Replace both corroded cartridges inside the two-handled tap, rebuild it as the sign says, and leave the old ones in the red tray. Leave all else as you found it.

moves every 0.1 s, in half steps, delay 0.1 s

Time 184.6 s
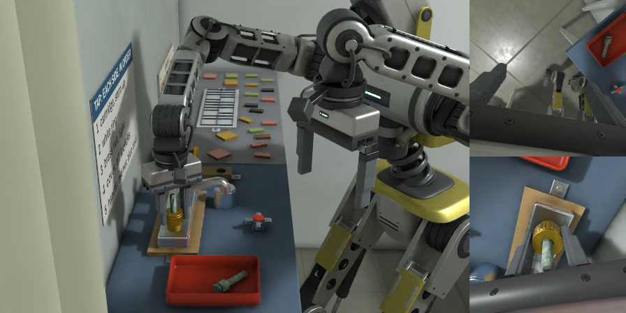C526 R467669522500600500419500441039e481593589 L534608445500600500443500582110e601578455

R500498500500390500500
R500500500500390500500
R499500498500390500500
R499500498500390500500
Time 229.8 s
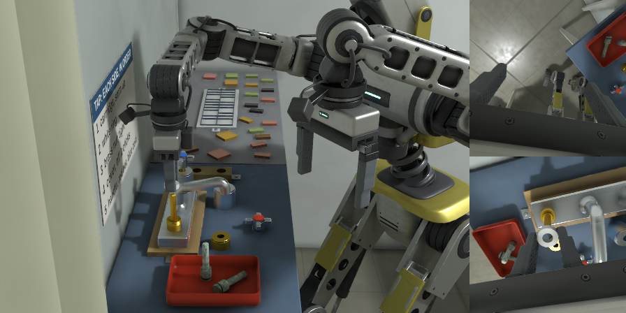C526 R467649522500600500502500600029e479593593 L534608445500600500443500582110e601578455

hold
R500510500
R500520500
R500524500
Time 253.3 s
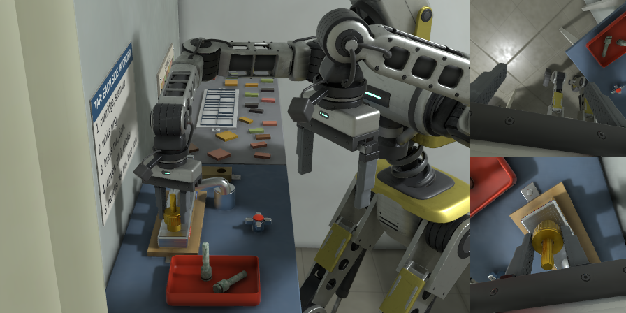C526 R467668522500600500406500534038e477605593 L534608445500600500443500582110e601578455

R500502500500606500500
R500502500500610500500
R500502500500610500500
R500502500500610500500
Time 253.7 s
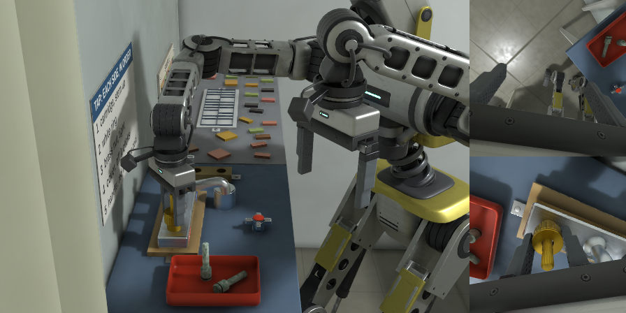C526 R467668522500600500453500588038e478603593 L534608445500600500443500582110e601578455

R500502500500610500500
R500502500500608500500
R500502500500608500500e502490499
R500502500500610500500
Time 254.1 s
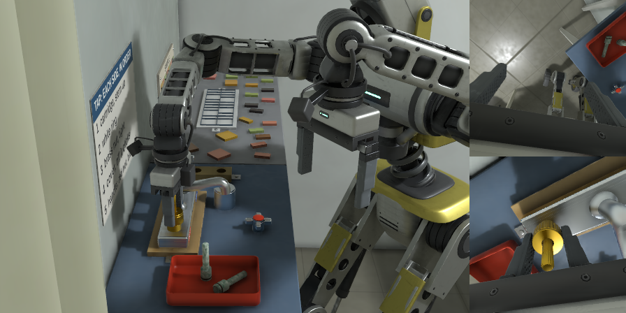C526 R467668522500600500533500594038e478603593 L534608445500600500443500582110e601578455

R500502500500610500500
R499502498500610500500
R499502498500610500500
R499502498500610500500e504484495
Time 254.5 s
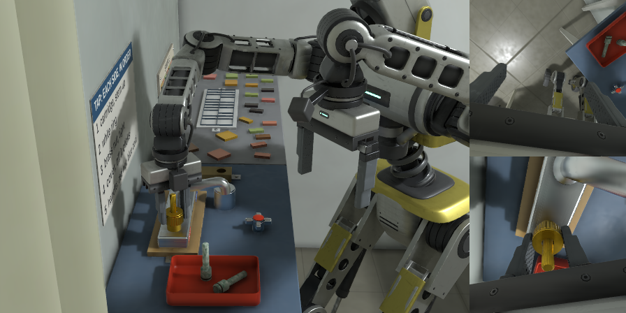C526 R467668522500600500592500539038e478601592 L534608445500600500443500582110e601578455

R499502498501610502500
R499502498501610502500
R499502498501610502500
R499502498501610502500
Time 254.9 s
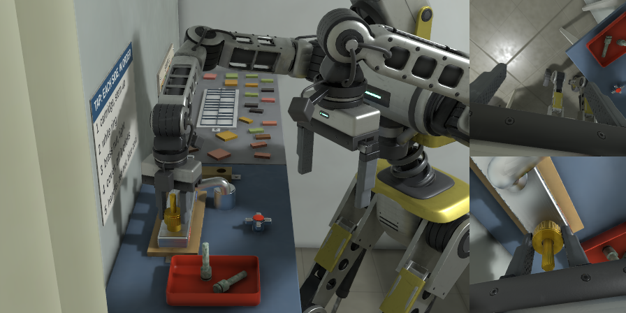C526 R467668522500600500591500458038e479598592 L534608445500600500443500582110e601578455

R499502498501610502500
R499502498501610502500
R497502499501610502500
R498502501501608502500
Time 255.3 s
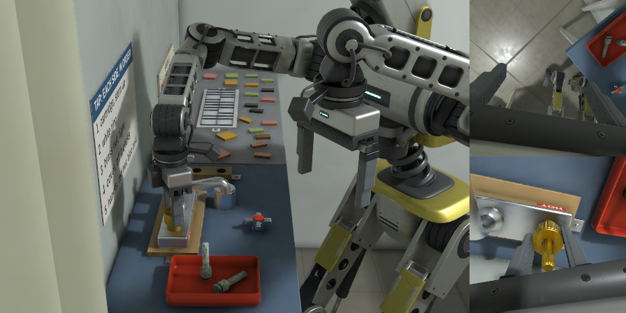C526 R467668522500600500529500404038e479596591 L534607445500600500443500582110e601578455

R498502501501608502500e507482492
R498502501501610502500
R498502501501610502500
R498502501500610500500
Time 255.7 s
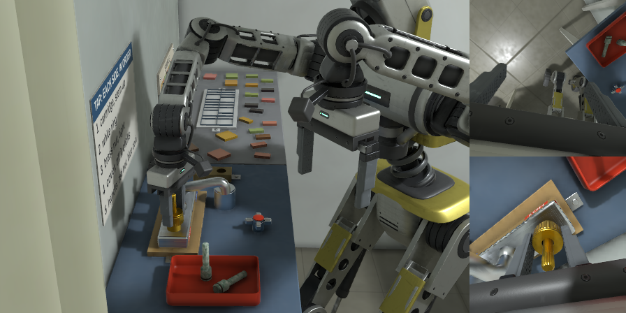C526 R467668522500600500449500414038e480593590 L534608445500600500443500582110e601578455

R498502501500610500500
R498502501500602500500
R498502501500564500500
hold
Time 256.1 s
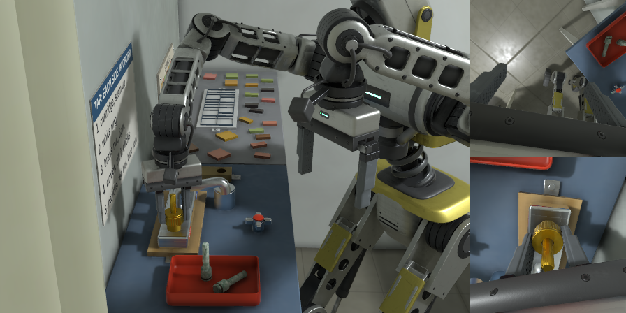C526 R467668522500600500403500477038e481591589 L534608445500600500443500582110e601578455

R500500500500504500500
hold
hold
R498500501500498500511
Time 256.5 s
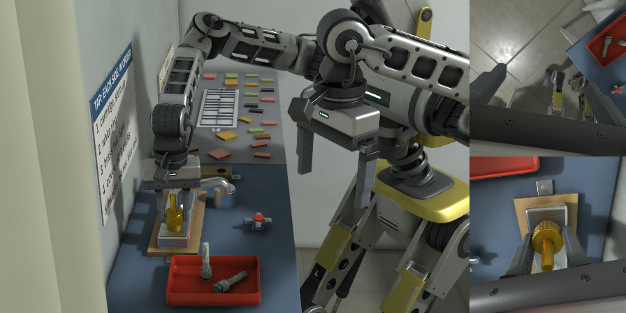C526 R467668522500600500401500488038e482590589 L534608445500600500443500582110e601578455

hold
hold
hold
R502500499
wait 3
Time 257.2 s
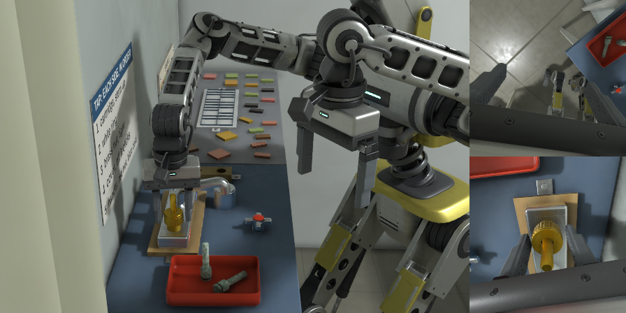C526 R467669522500600500401500487049e482590589 L534608445500600500443500582110e601578455

R500500500500454500500
R500500500500408500500
R500500500500392500500
R500500500500390500500e497508502
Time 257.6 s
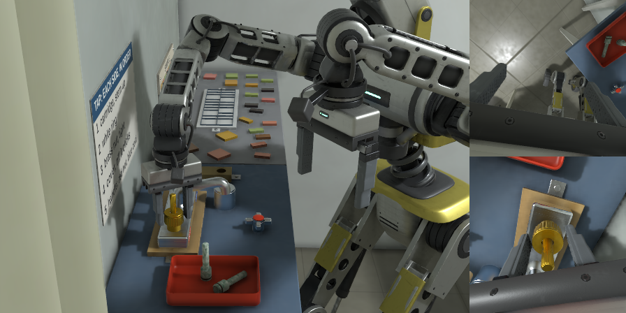C526 R467668522500600500416500446049e481592589 L534608445500600500443500582110e601578455

R500500500501390502500
R500500500501390502500
R500502500502392499500
R500502500500392500500
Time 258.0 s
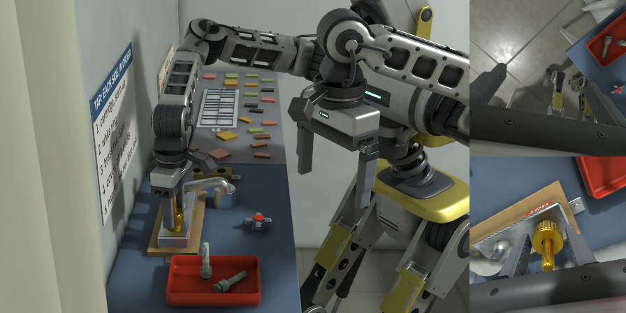C526 R467669522500600500484500401049e480594590 L534608445500600500443500582110e601578455

R500500500500390500500
R500500500500390500500
R498500501500390500500
R500500500500390500500
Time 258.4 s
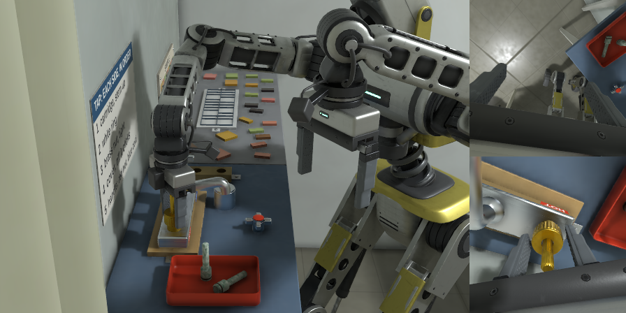C526 R467669522500600500562500422049e479597591 L534608445500600500443500582110e601578455

R502500499500390500500
R500500500500390500500e498506501
R500500500502390499500
R499500498502392499500
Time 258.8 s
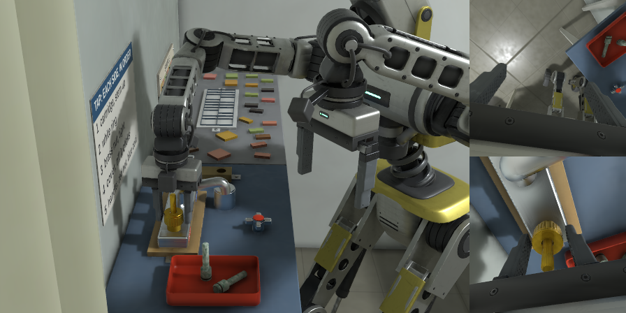C526 R467669522500600500600500494049e478599592 L534608445500600500443500582110e601578455

R500500500500392500500
R500500500500390500500
R500500500500390500500
R500500500500390500500e499504498
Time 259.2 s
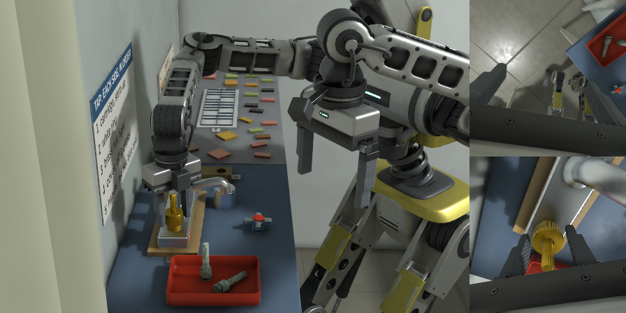C526 R467669522500600500572500569049e478602592 L534608445500600500443500582110e601578455

R500500500500390500500
R500500500500390500500
R500500500502390499500
R500500500502390499500
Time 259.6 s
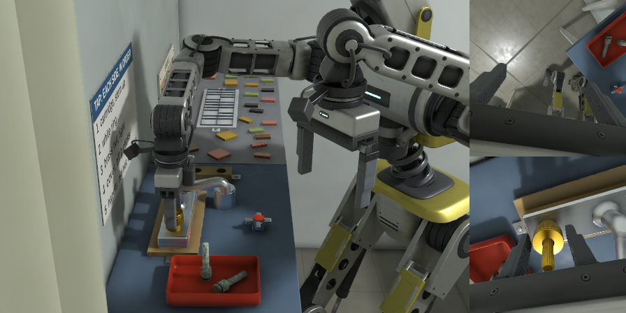C526 R467669522500600500497500600049e478603593 L534608445500600500443500582110e601578455

R500500500500392500500
R498500501500392500500e499502503
R500500500500390500500
R502500499500398500500
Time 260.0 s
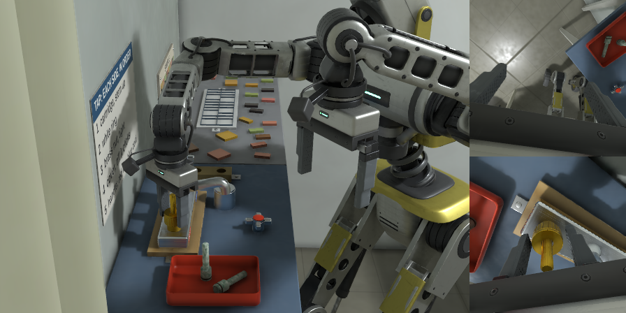C526 R467669522500600500424500566049e477605593 L534607445500600500443500582110e601578455

R500500500500436500500
hold
hold
R500502500500500500460
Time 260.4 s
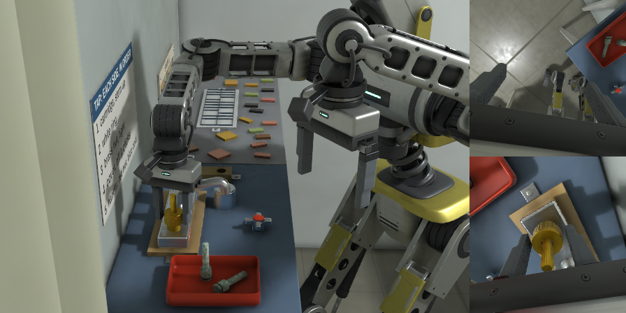C526 R467668522500600500405500532049e477605593 L534608445500600500443500582110e601578455

R500502500500500500460
R500500500500500500462
hold
R500500500500508500500
R500500500500546500500
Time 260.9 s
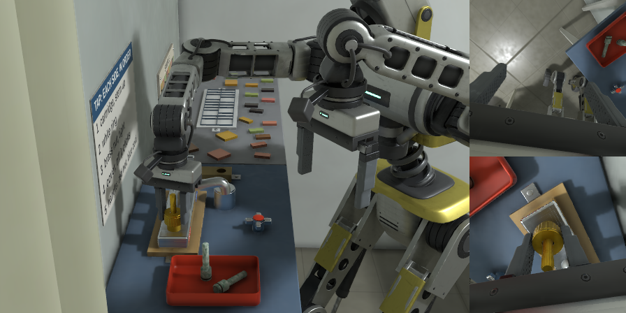C526 R467669522500600500405500532038e477605593 L534608445500600500443500582110e601578455

R500500500500584500500
R500500500500602500500e502488499
R500500500500606500500
R500500500500606500500
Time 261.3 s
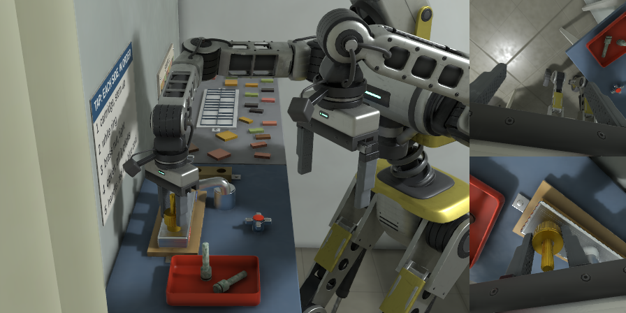C526 R467669522500600500434500576038e477604593 L534608445500600500443500582110e601578455

R500500500500606500500
R500500500500608500500
R500500500500608500500
R500500500500606500500e502488496
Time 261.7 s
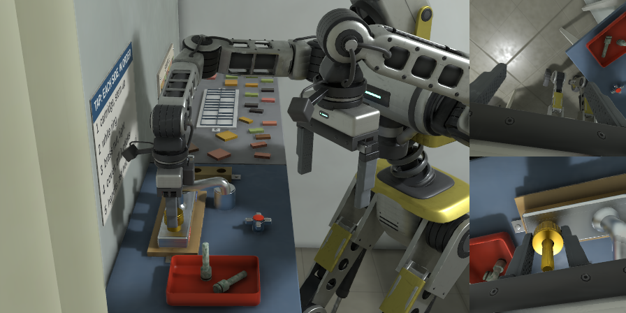C526 R467669522500600500510500600038e478603593 L534608445500600500443500582110e601578455

R500500500500606500500
R500500500500606500500
R499500498500606500500
R499500498500608500500
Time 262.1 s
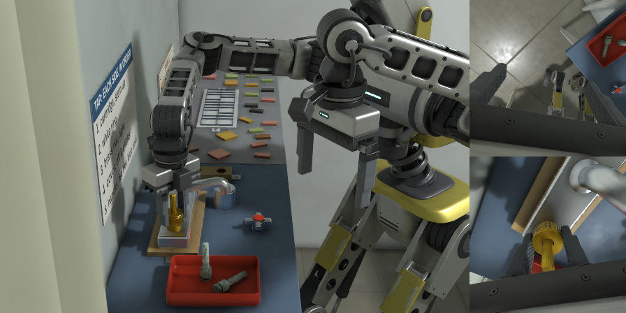C526 R467669522500600500578500562038e478601592 L534608445500600500443500582110e601578455

R499500498500608500500
R499500498500606500500
R499500498500606500500e504484495
R499500498500606500500
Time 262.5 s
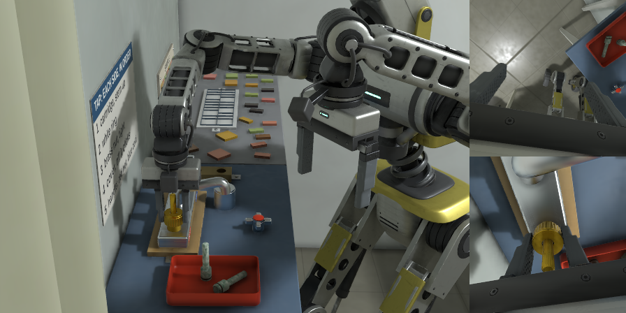C526 R467669522500600500599500486038e478600592 L534608445500600500443500582110e601578455

R499500498501606502500
R499500498501608502500
R499500498501608502500
R497500499501606502500
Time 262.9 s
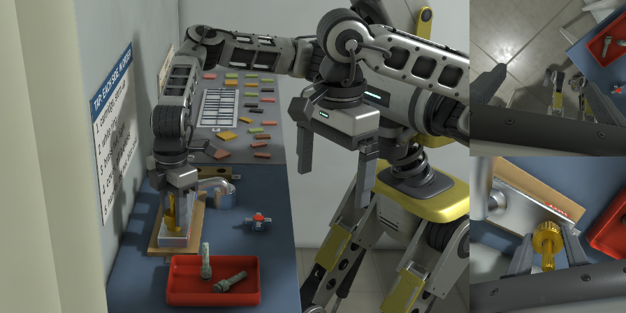C526 R467669522500600500558500418038e479597591 L534608445500600500443500582110e601578455

R497500499501606502500
R497500499501612502500
R500500500500610500500e506482494
R502500499500596500500
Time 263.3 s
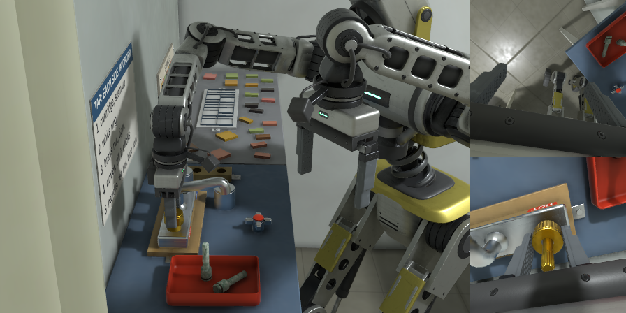C526 R467669522500600500483500401039e479596591 L534608445500600500443500582110e601578455

R500500500500578500500
R500500500500546500500
R500500500500518500500
hold
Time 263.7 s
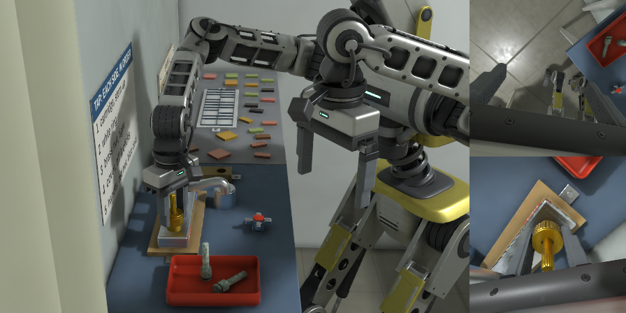C526 R467669522500600500435500424039e480593590 L534608445500600500443500582110e601578455

hold
R500500500500528500500
R500500500500554500500
R498500501500568500500
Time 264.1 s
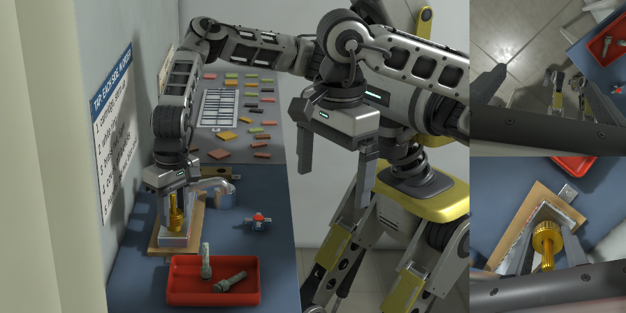C526 R467669522500600500430500429038e481593589 L534608445500600500443500582110e601578455

R498500501500570500500
R500500500498568501500
R499500498498562501500
R499500498500540500500
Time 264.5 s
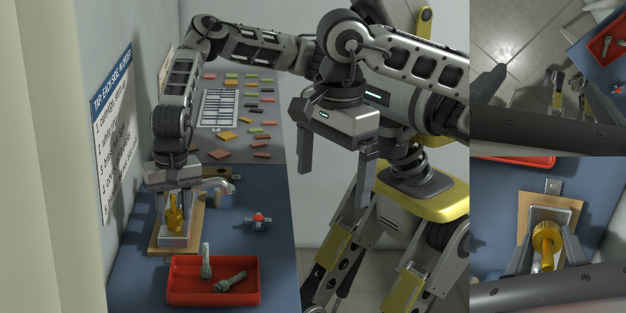C526 R467669522500600500405500469039e481591589 L534608445500600500443500582110e601578455

R499500498500518500500
hold
R499500498
R499500498498504501520
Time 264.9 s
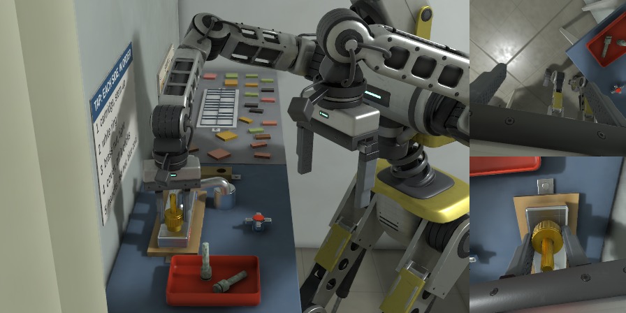C526 R467669522500600501401500485039e481591589 L534608445500600500443500582110e601578455

hold
hold
hold
hold
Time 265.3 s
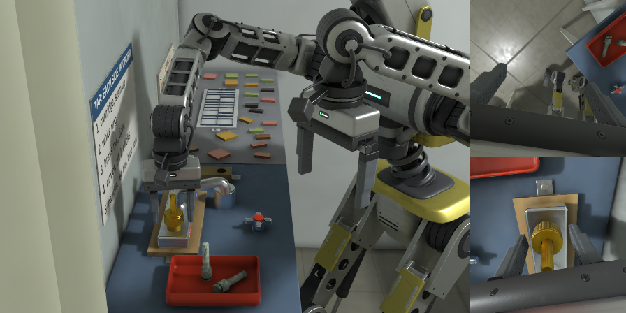C526 R467669522500600500401500487059e481591589 L534608445500600500443500582110e601578455

hold
R500474500
R500448500
R500432500
R501430502502494499500
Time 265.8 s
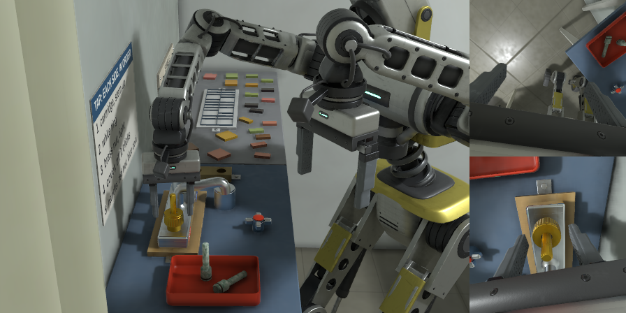C526 R467663522500600500401500487059e482588590 L534608445500600500443500582110e601578455

R506442510502458499500
R512462521500420500500
R518480531500404500500
R522492538500400500513e493494543
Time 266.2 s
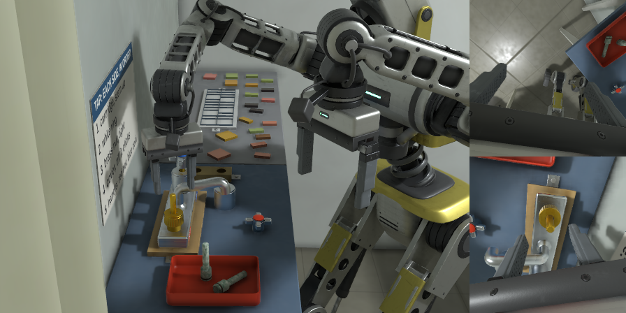C526 R468651524500600500410500457059e482583594 L534608445500600500443500582110e601578455

R524498542502400499500
R525498543502400499500
R527500542500400500500
R527502542500400500500
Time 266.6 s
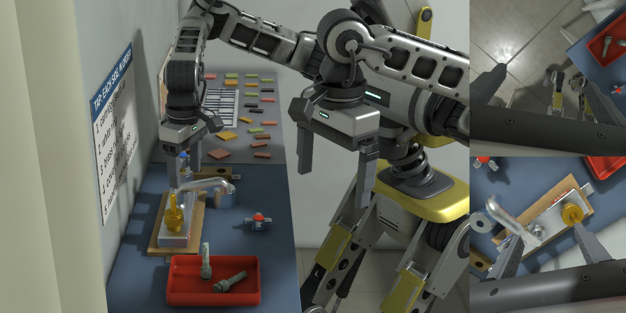C526 R474650533500600500464500407072e481583604 L534608445500600500443500582110e601578455

R524500542502402499500
R524500542502402499500
R524502542502400499500e498508540
R524504542500400500500e501506541
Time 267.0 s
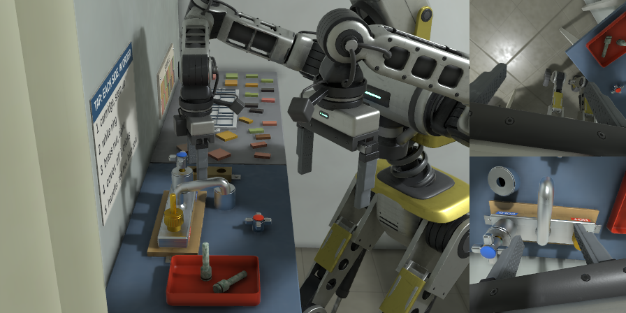C526 R479650543500600500538500408072e479586614 L534608445500600500443500582110e601578455

R526506541500400500500
R526508541502400499500
R524512542502400499500
R523516540500400500500
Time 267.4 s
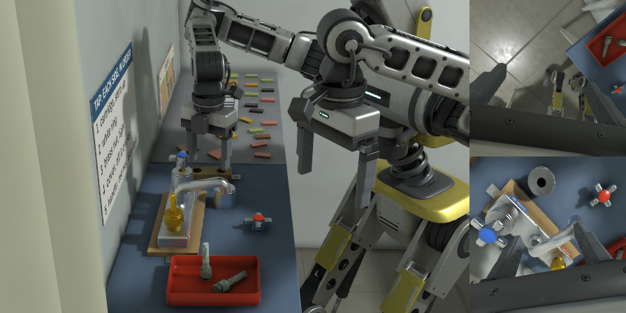C526 R485651552499600500592500460072e479589623 L534608445500600500443500582110e601578455

R521522536500402500500e502518536
R519528533502402499500e502518527
R516534528502400499500e500522521
R515538522502400499500e498524517
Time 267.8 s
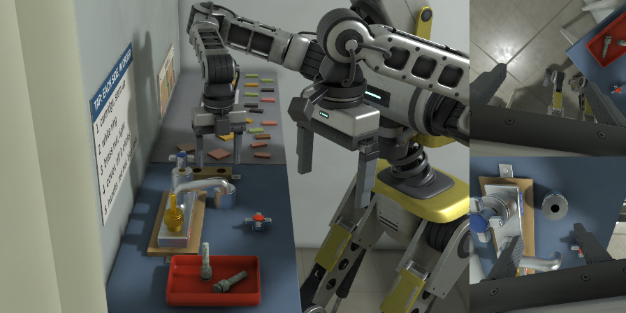C526 R490656560500600500594500533072e479593631 L534607445500600500443500582110e601578455

R511538515500400500500e499522510
R505536509500400500500e499518505
R503530505502400499500e497516502
R501520502502406499500e497512502
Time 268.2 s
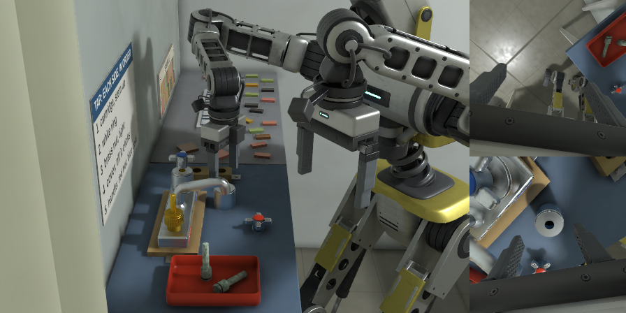C526 R492664563500600500545500589072e479598633 L534608445500600500443500582110e601578455

R500510500500442500500e499504498
hold
R500500500500498500500
hold
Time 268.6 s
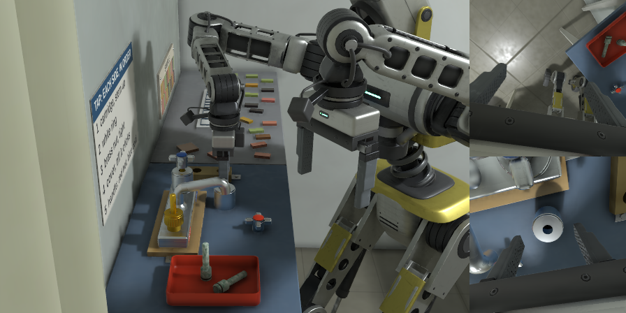C526 R492667564500600500502500600072e479600633 L534608445500600500443500582110e601578455

R500504500
R502526499
R502550499
R500554500
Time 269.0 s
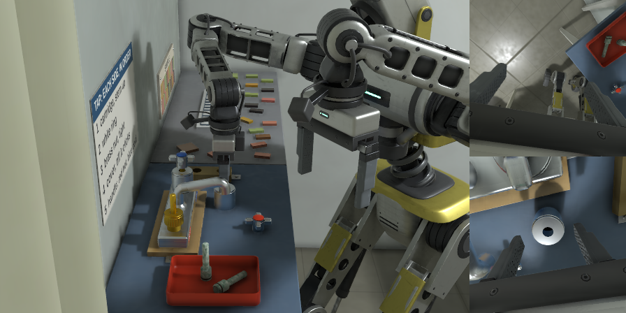C526 R492671564500600500502500600072e478601633 L534608445500600500443500582110e601578455

R500544500
R500524500
R500508500
hold
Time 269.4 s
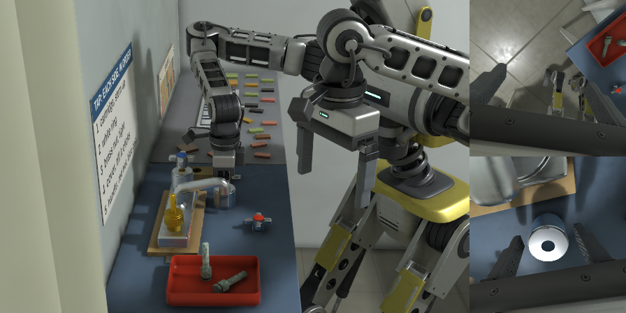C526 R492679564500600500502500600072e477605631 L534608445500600500443500582110e601578455

hold
R500500500500500500460
R500500500500500500460
R500500500500500500460
R500500500500500500490
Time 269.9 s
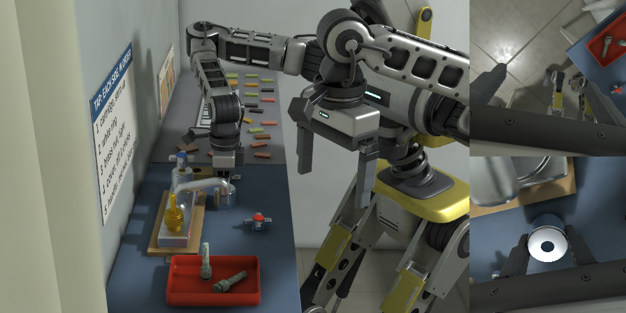C526 R492679564500600500502500600049e477605631 L534608445500600500443500582110e601578455

R500500500500500500490
R500500500500500500490
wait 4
R500486500
R500468500
R498438497
R496414493
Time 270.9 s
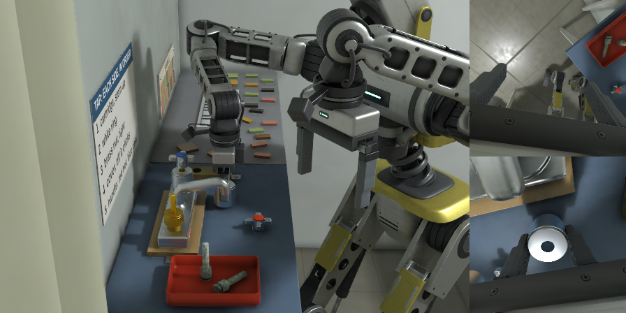C526 R492675564500600500502500600049e478604632 L534608445500600500443500582110e601578455

R491402484e507452496
R484400472
R475408457
R466418446
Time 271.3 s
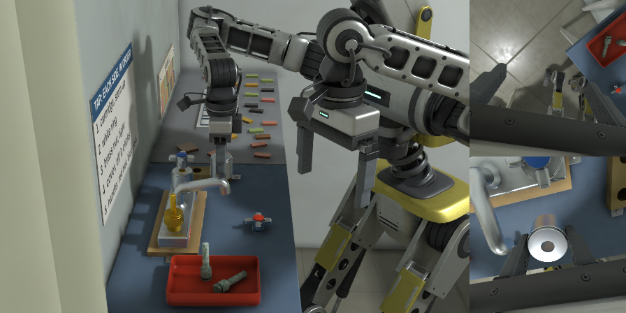C526 R490655560500600500502500600049e479594631 L534608445500600500443500582110e601578455

R459432433
R455448422
R450466413
R446480411e505488412
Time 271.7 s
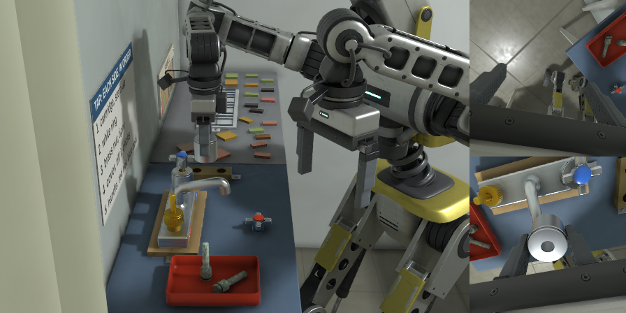C526 R481639546501600500502500600049e478588617 L534608445500600500443500582110e601578455

R444498410e508498410
R447514415e510510413
R462536441
R479546468
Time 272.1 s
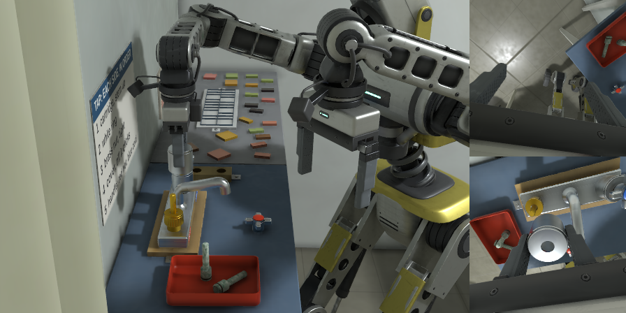C526 R470638526501600500502500600049e480588597 L534608445500600500443500582110e601578455

R490534487
hold
hold
hold
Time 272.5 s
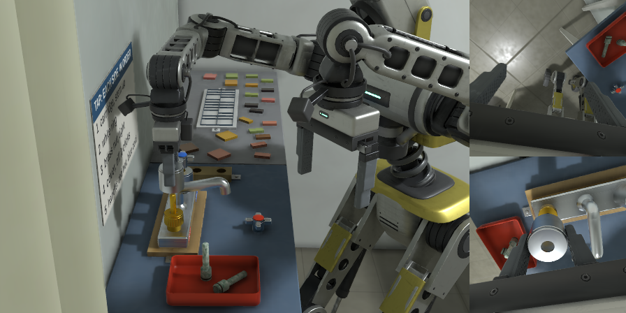C526 R467644522500600500502500600049e480591593 L534608445500600500443500582110e601578455

R500524500
R500548500
R498560501
R500558500
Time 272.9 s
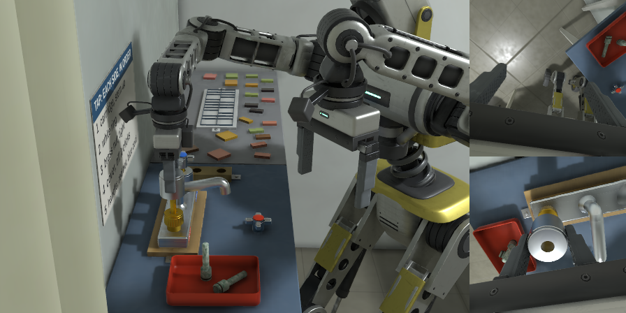C526 R467650522500600500502500600049e479594593 L534608445500600500443500582110e601578455

R501548502
R500536500
R500540500
R500548500
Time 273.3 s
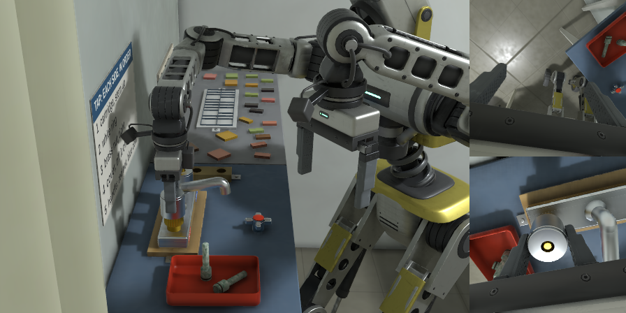C526 R467660522500600500502500600049e478599593 L534608445500600500443500582110e601578455

R500544500
R500534500
R500528500
R497536499
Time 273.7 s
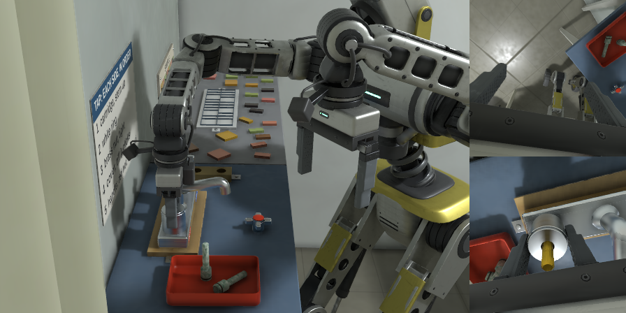C526 R467668522500600500502500600049e478603592 L534607445500600500443500582110e601578455

R498538501
hold
hold
hold
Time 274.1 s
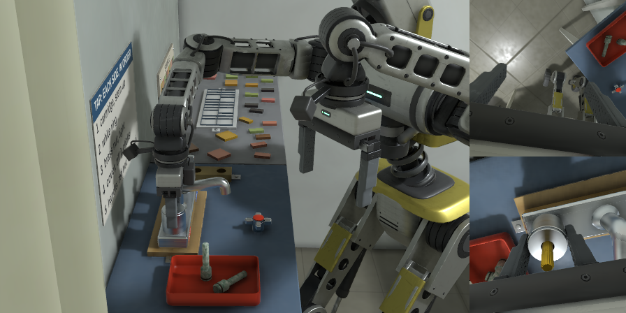C526 R467668522500600500502500600049e478603592 L535607446500600500443500582110e601578455

R498518501
R497502499
R499498498
hold
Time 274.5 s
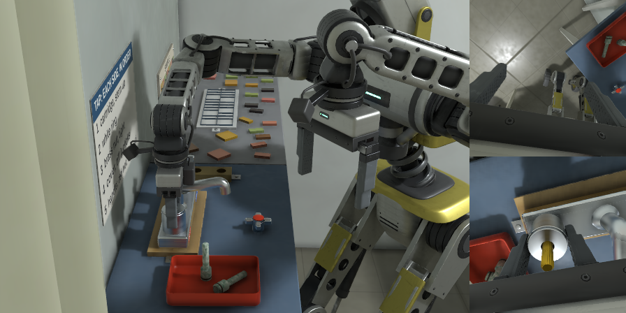C526 R467668522500600500502500600049e478603593 L534608445500600500443500582110e601578455

hold
hold
R499498498500500500523
hold
hold
